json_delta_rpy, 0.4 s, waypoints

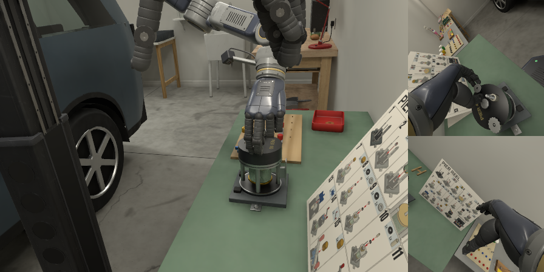R 369 -392 1248, 0 0 -100, 100 0 0, 96, tips 15 -12 123, 21 106 124, 4 106 125, -13 107 122, -28 104 102. L 433 -58 994, 0 1 -100, 29 96 1, 25, tips 15 -27 124, 24 -66 126, 6 -67 125, -10 -43 56, -22 -42 51. Base. Camera 387 -644 1288, -11 90 -42, 99 8 -8

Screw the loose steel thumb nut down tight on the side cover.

{"right": {"position": {"x": 0.0, "y": -1.0, "z": -0.1}}, "left": {"position": {"x": -1.6, "y": -1.5, "z": 1.1}, "rotation": {"roll": 0.1, "pitch": -0.1, "yaw": 39.7}, "grip": 0.28, "thumb": {"thumb_x": 0.2, "thumb_y": 1.4, "thumb_z": 0.1}, "index": {"index_x": -0.1, "index_y": -2.3, "index_z": 0.0}, "middle": {"middle_x": 0.0, "middle_y": -0.6, "middle_z": 0.0}, "ring": {"ring_x": 0.0, "ring_y": 0.2, "ring_z": 3.5}, "little": {"little_x": 1.0, "little_y": 2.0, "little_z": 2.0}}}
